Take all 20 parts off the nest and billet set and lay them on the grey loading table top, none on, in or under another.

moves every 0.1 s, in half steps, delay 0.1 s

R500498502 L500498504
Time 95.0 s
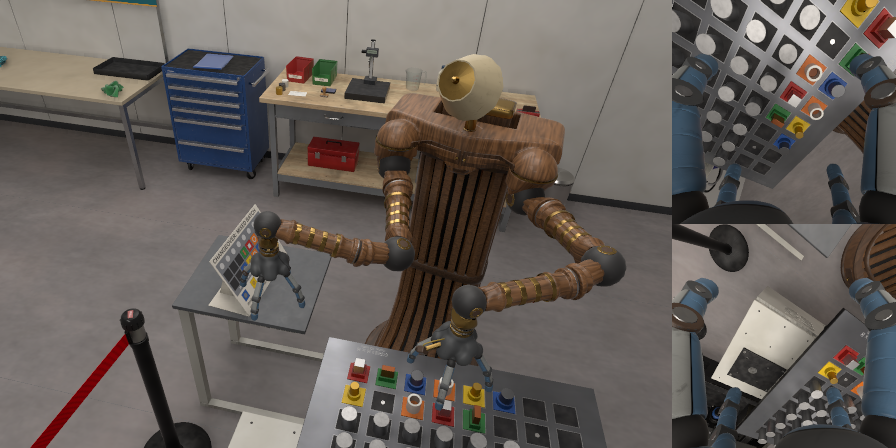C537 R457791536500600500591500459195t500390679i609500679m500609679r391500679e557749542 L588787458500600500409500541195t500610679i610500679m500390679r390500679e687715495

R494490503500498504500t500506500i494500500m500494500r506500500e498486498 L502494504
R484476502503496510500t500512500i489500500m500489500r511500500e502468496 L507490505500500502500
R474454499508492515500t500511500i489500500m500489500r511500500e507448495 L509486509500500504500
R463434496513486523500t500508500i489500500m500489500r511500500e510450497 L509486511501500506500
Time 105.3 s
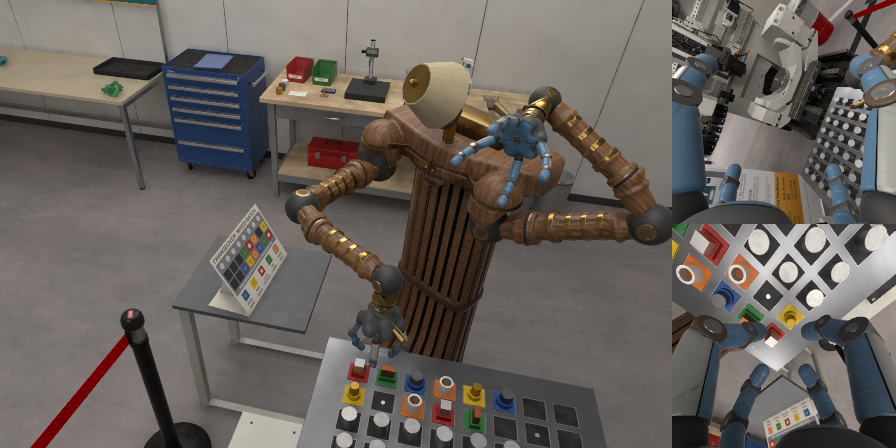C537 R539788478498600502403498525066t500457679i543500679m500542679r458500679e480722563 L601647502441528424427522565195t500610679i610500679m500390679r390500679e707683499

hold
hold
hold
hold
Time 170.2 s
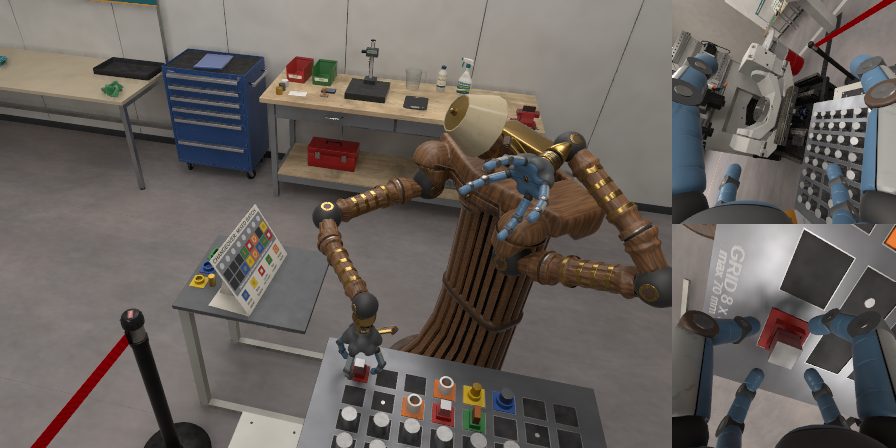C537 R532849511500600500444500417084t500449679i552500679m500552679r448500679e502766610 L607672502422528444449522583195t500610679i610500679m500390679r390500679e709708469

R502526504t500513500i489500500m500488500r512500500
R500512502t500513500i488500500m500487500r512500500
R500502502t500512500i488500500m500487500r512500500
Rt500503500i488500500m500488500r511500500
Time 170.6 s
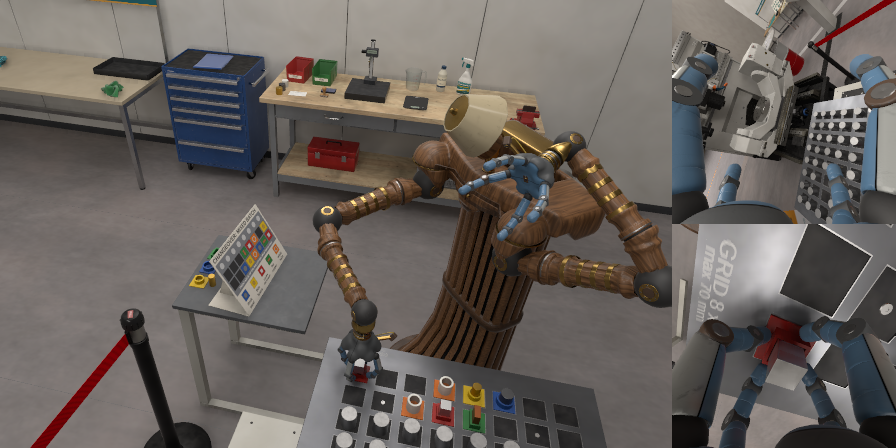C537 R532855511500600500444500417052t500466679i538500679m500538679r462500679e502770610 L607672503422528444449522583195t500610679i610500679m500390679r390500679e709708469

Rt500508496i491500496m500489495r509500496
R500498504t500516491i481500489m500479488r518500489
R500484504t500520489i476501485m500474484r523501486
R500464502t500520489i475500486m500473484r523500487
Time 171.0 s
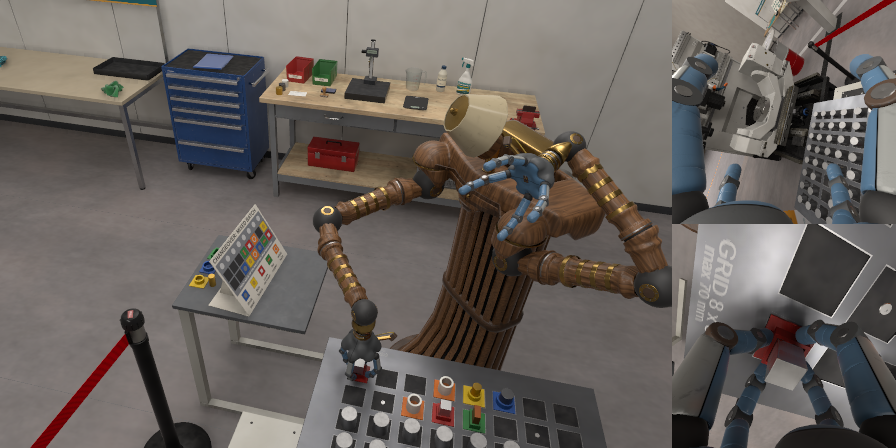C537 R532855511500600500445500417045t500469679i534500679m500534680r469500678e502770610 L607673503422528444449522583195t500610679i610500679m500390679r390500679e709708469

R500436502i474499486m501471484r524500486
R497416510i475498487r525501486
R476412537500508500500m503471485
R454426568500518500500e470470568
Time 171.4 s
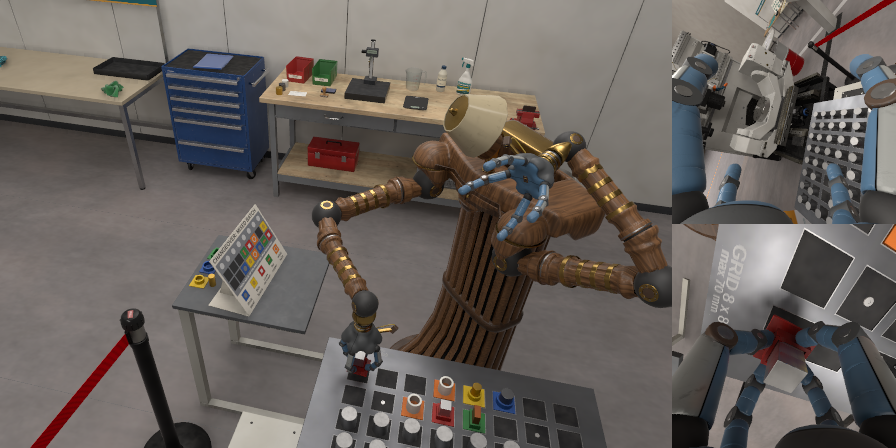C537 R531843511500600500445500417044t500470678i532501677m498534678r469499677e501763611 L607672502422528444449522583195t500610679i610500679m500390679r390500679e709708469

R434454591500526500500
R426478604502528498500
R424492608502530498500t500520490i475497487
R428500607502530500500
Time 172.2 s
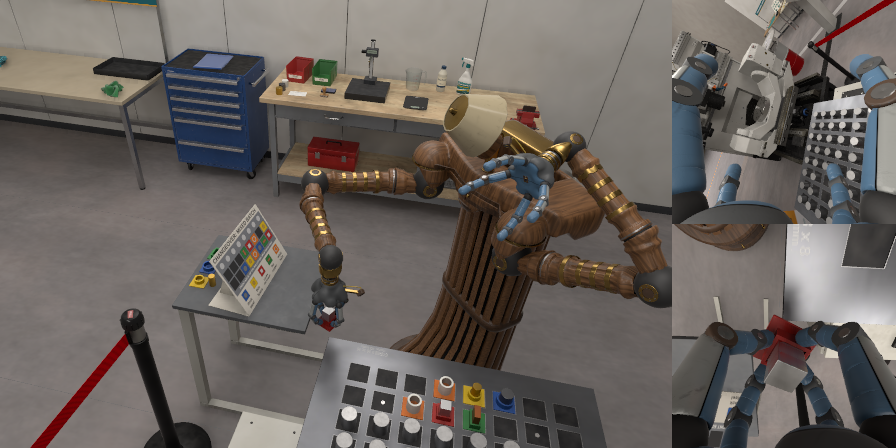C537 R503834552500600499416499445044t500470678i533501677m499534678r469499677e490757656 L607672502422528445449522583195t500610679i610500679m500390679r390500679e709709469

R458514622502528500500e510514612
R467518623502528500500
R475522624502530500500
R483524625502530500500
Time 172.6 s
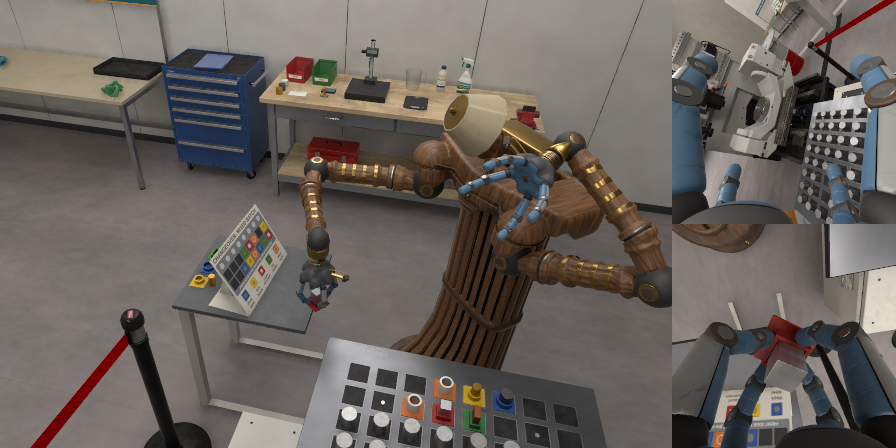C537 R493837579500600499406500465044t500470678i533500677m500534678r469500677e492759683 L607672503422528445449522583195t500610679i610500679m500390679r390500679e709709469

R491526626500530500500
R497526625500530500500
R501528627502528500500
R503530625502528500500e561518605
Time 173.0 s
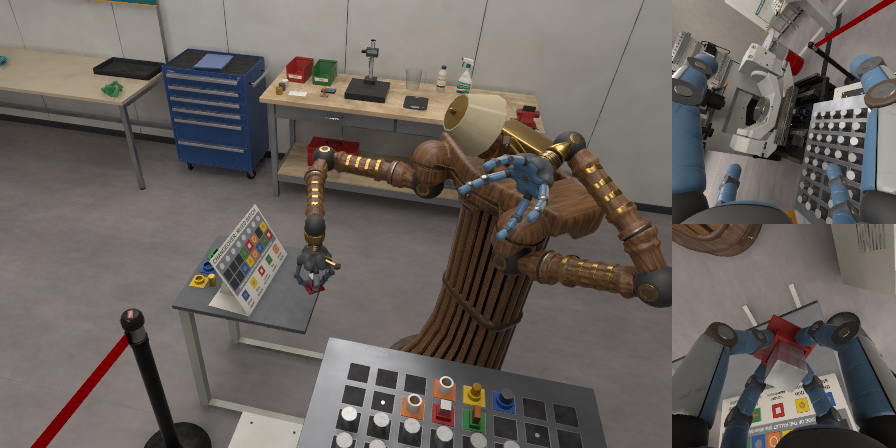C537 R490843606500600499401499488044t500470678i533500677m500534678r469500677e501761710 L607672503422528445449522583195t500610679i610500679m500390679r390500679e709709469

R505530624502530498500
R503528625500530500500
R503528625500530500500
R505530624502530500500
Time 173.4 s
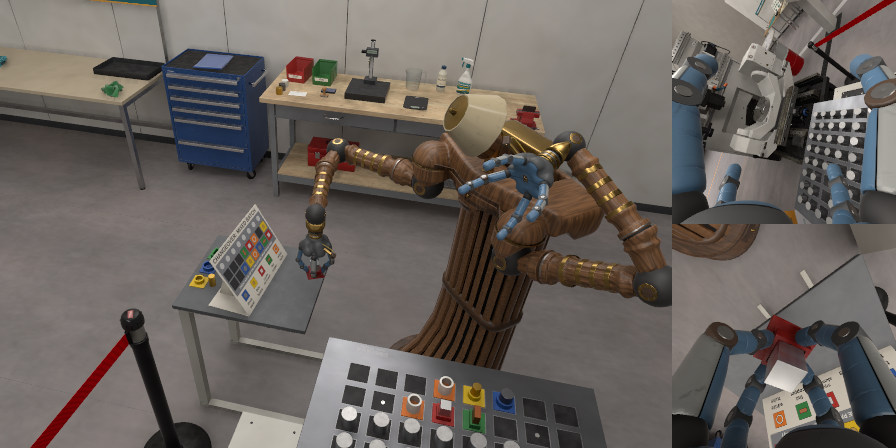C537 R490850634500600499401500510044t500470678i533500677m500534678r469500677e516764734 L606672503422528444449522583195t500610679i610500679m500390679r390500679e709709469

R505530624502528500500t500520489m504471484e588510576
R505528622502528500500e594514573
R505528622500530500500e594512563
R505530622500528500500
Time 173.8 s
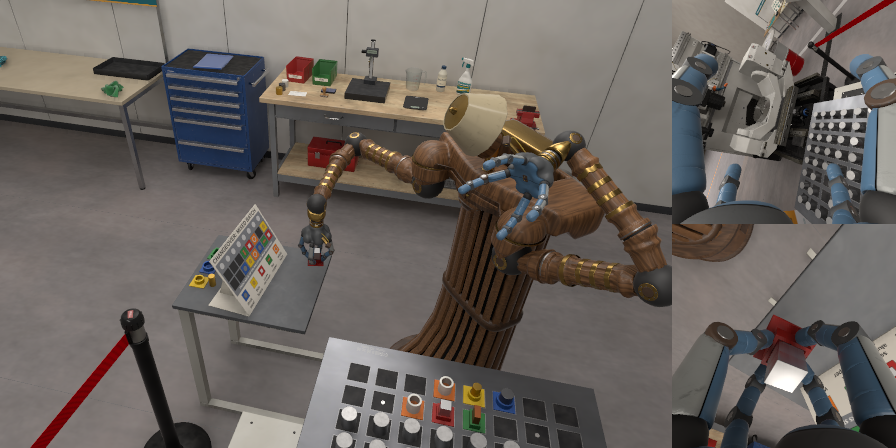C537 R491857661500600500405500532044t500470678i533500677m500533678r469500677e537767752 L606672503422528444449522583195t500610679i610500679m500390679r390500679e709708469

R504536614502522500500
R504542598502516500500
R502556566
R502566536
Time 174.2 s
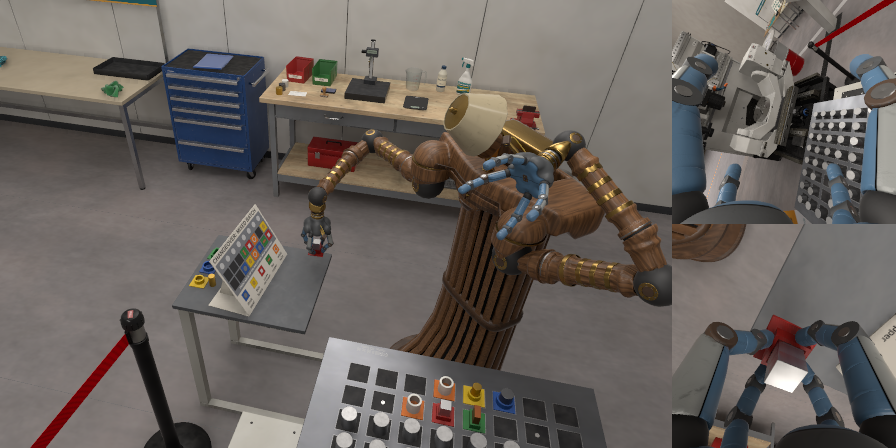C537 R491866686500600499412501548044t500470678i533500677m500533678r469500677e556768763 L607672503422528444449522583195t500610679i610500679m500390679r390500679e709709469

R502566514e506542497
R502556502
R504542498
R504528498
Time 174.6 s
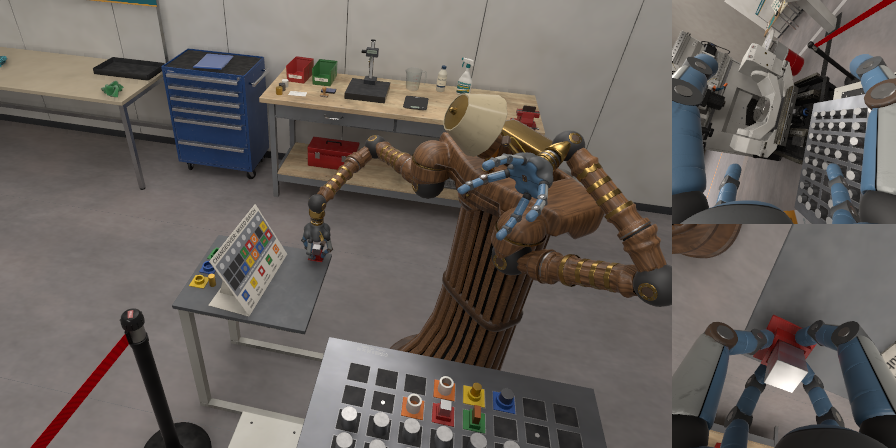C537 R491881691501600500412501548044t500470678i533500677m500533678r469500677e558777763 L606672503422528444449522583195t500610679i610500679m500390679r390500679e709709469

R502514498500502502500
hold
Rm504471484r523501488
R502498500
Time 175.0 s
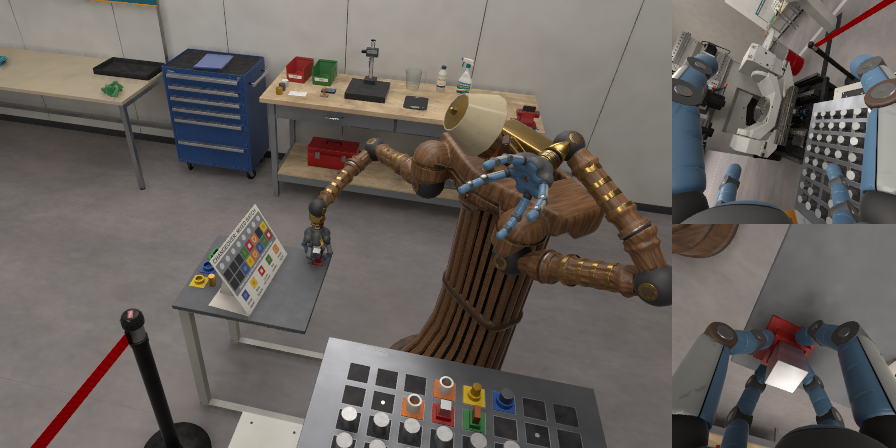C537 R491885691500600500413500549044t500470678i533500677m500534678r469500677e558779762 L606672503422528444449522583195t500610679i610500679m500390679r390500679e709709469

Rt500515493i480497491m503477489r517501492
R502500500t500505498i493499498m501492497r506500498
Rt500499500i501500500m500501500r499500500
Rt500499500m500501500r499500500
R502500500t500499500i501500500m500501500r499500500
R502498500t500498500i502500500m500502500r498500500
R502494500t500496500i503500500m500503500r497500500
R500486500t500497499i503500499r497500499
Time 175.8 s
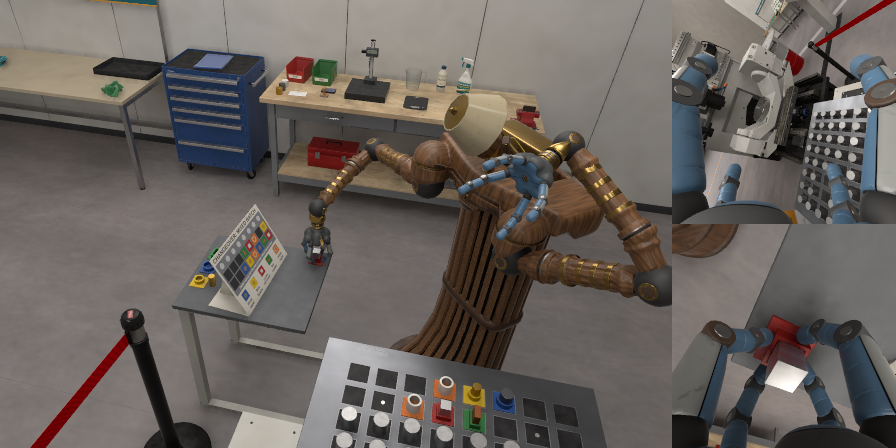C537 R491885690500600500413500549050t500467679i536500678m500537679r466500678e558779762 L606672503422528444449522583195t500610679i610500679m500390679r390500679e709709469

R500480502500496500500t500496500i502500500m500501500r498500500
R498474502500482500500i500500501r498500501
R498470500500470500500i500500501r498500501e494476501
R498474500500464500500t500499500i500500501
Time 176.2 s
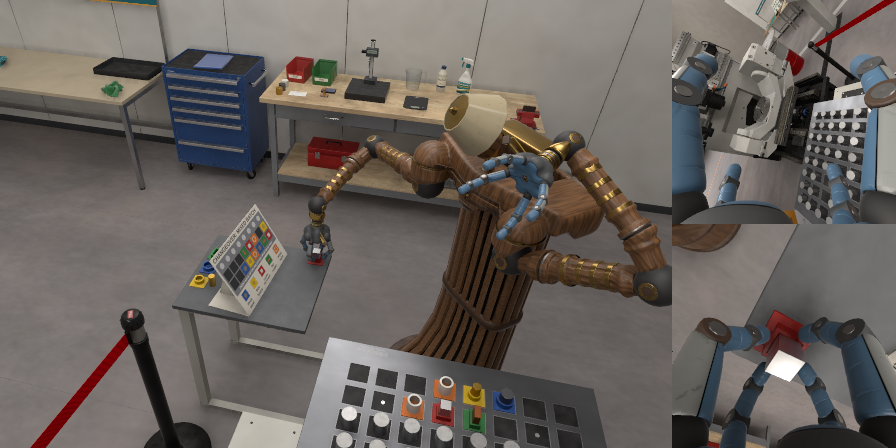C537 R491881691500600500409500541056t500463679i538500678m500538679r463500678e557776763 L606672503422528444449522583195t500610679i610500679m500390679r390500679e709709469

R498482500500464500500t500499500
R500490500500476500500
hold
Rr499500501
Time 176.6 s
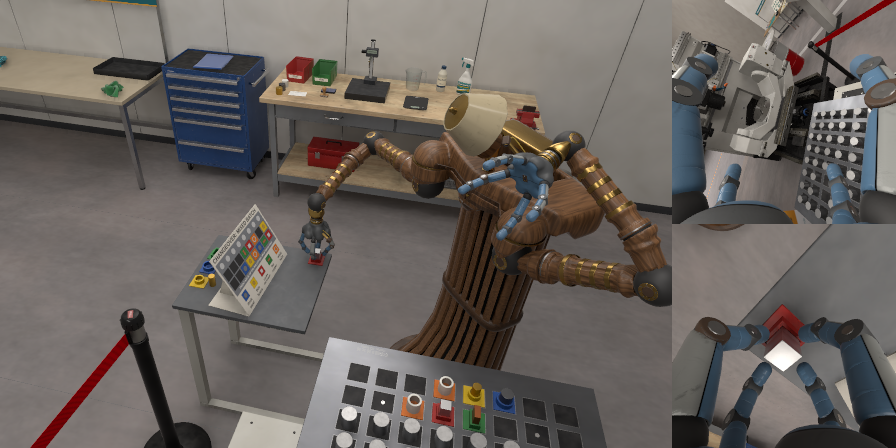C537 R490878691500600500402500521057t500462679i538500679m500538679r462500678e556771763 L606672503422528444449522583195t500610679i610500679m500390679r390500679e709708469

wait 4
R502500498
hold
hold
hold
Rt500505500i494500500m500495500r507500500
R502500500t500511500i488500500m500489500r512500500
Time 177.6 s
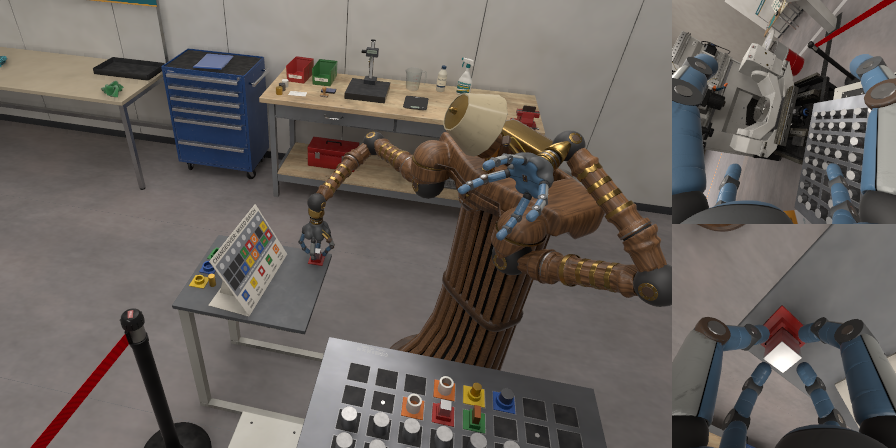C537 R490878691500600500402500521057t500462679i538500679m500538679r461500679e556771763 L606672503422528444449522583195t500610679i610500679m500390679r390500679e709708469

R502498500t500511500i487500499m500488500r513500499
Rt500512500i487500499m500488500r514500499
Rt500511500i489500500m500488500r512500500
Rt500503498i494500497m500495497r506500497
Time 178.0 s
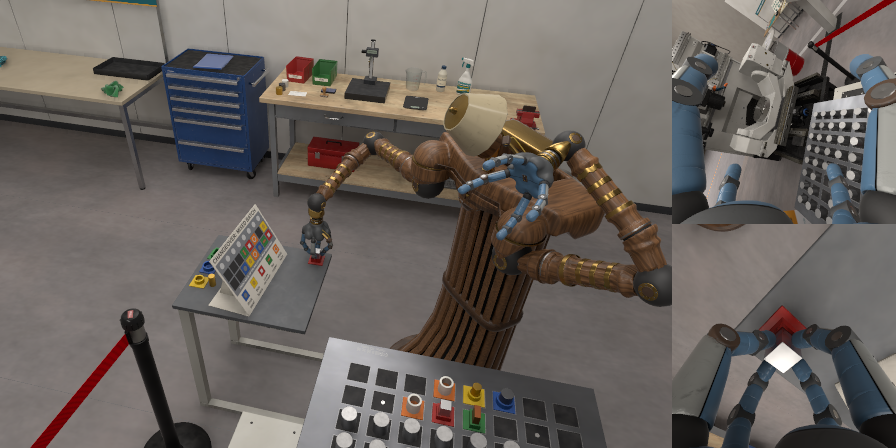C537 R490878691500600500402500521034t500473679i526500679m500527679r474500679e556771763 L606672503422528444449522583195t500610679i610500679m500390679r390500679e709708469

Rt500508493i484500490m500487491r515499490
R500496500t500516488i474500482m500477483r525499482
R502480500t500518489i473500482m500475484r527500482
R500464500t500517490m500477486
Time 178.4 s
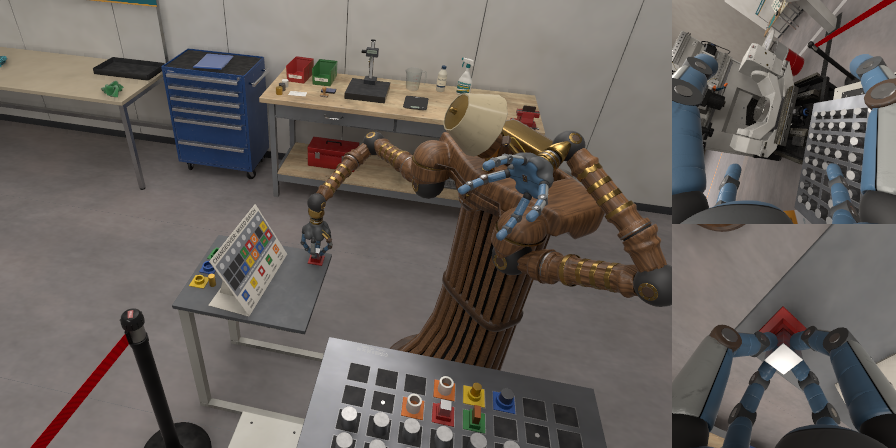C537 R490878691500600500402500521028t500475678i524500678m500523677r476500678e556771763 L606672503422528444449522583195t500610679i610500679m500390679r390500679e709709469

R492452503
R477450507i474499484
R457466511e481486492
R443490515e474504487
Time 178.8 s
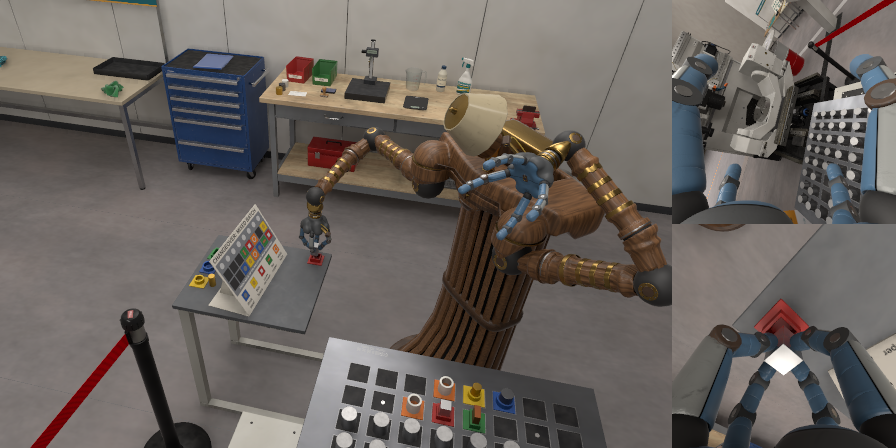C537 R487869691500600500402500521028t500476677i524500677m500523677r476500678e555765763 L607672503422528444449522583195t500610679i610500679m500390679r390500679e709708469

R441512515
R451526512
R474538505
R492542503
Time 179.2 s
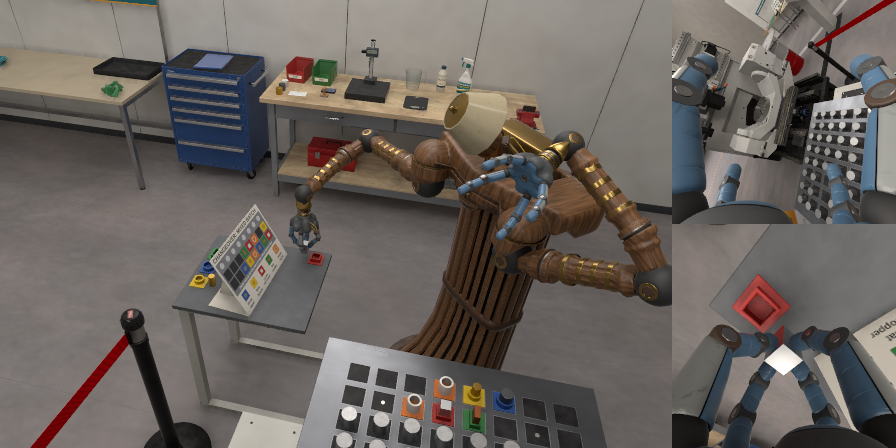C537 R475871694501600499402501521028t500476677i524500677m500523677r476500678e549767760 L606672503422528444449522583195t500610679i610500679m500390679r390500679e709708468

R502536500
R504526500
R504512500
R502502500
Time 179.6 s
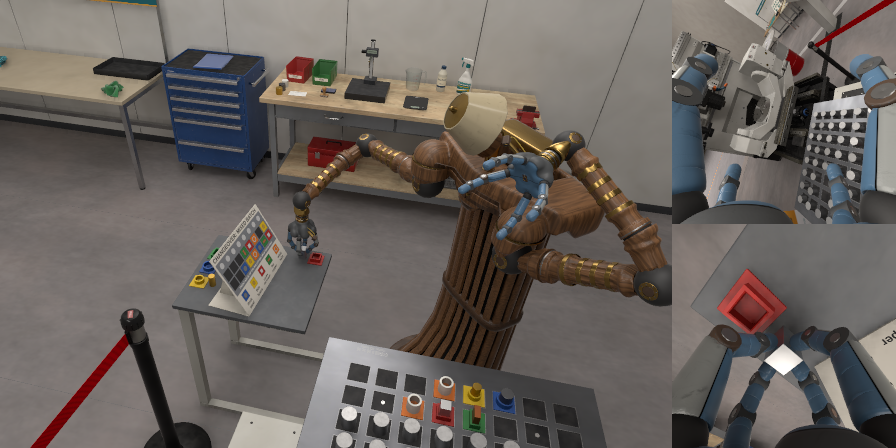C537 R474879695501600500402501521028t500476677i524500677m500523677r476500678e548772758 L606672503422528444449522583195t500610679i610500679m500390679r390500679e709708468

hold
hold
R502498498t500512493i479499488m500483490r521499488
R502500500t500504498i493500497m500494497r507500497
R502498500t500499500i501500500m500501500r499500500
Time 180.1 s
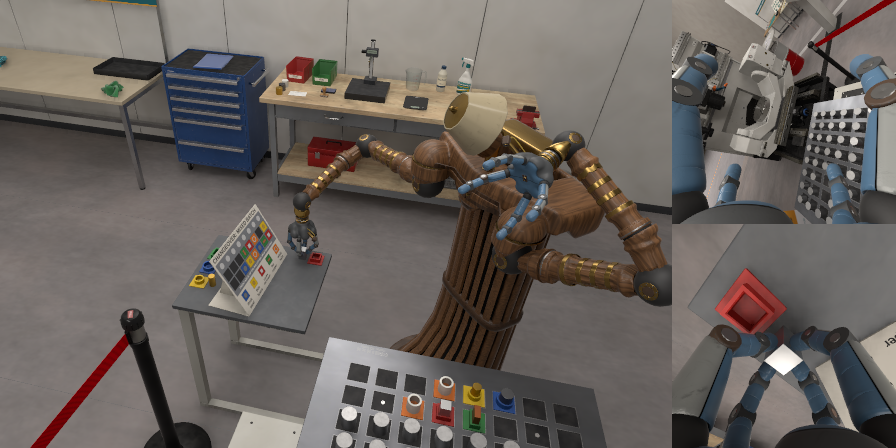C537 R474880695500600500402500521028t500475677i524500677m500523677r476500678e548772758 L606672503422528444449522583195t500610679i610500679m500390679r390500679e709708468

Rt500499500i501500500m500501500r499500500
R502496500t500498500i501500500m500501500r499500500
R502492500t500498500i502500500m500502500r498500500
R504476500t500494500i507500500m500506500r493500500
R503456496t500488501i513500500m500513501r487500500e505482505
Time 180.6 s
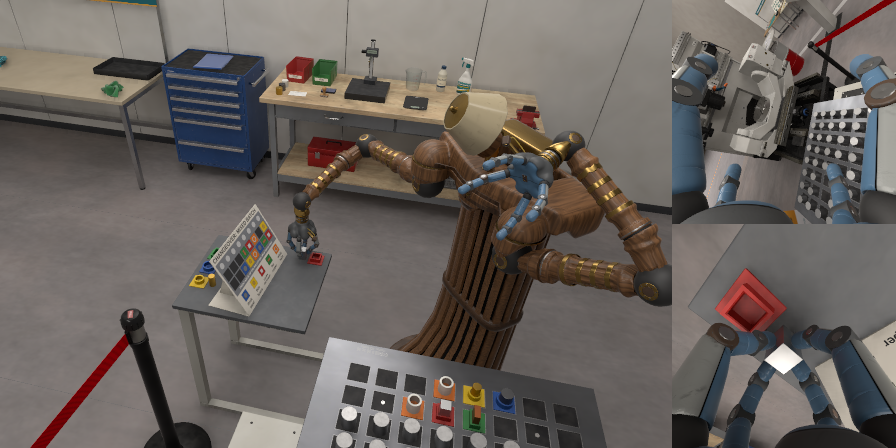C537 R474879695500600500402500521034t500472678i526500678m500526677r474500678e548772758 L606672503422528444449522583195t500610679i610500679m500390679r390500679e709708468

R506436479t500484501i517500500m500518501r483500500
R509424455t500482501i519500501m500520501r481500501
R510432418500496500500t500484501i517500501m500518501r483500501
R513452390500492500500t500490500
